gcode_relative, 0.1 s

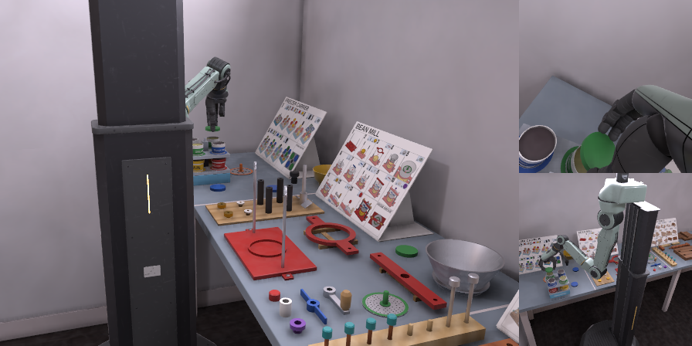R 419 -330 204, 1 0 -100, 97 -23 0, 52, tips 20 19 149, 31 90 150, 8 90 150, -14 50 72. Base. Camera -1476 146 600, 90 -32 -29, -33 -94 2

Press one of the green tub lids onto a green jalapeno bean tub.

G91 G1 X-0.8 Y-0.6 Z-7.1 A0.0 B0.0 C0.0 S36.6
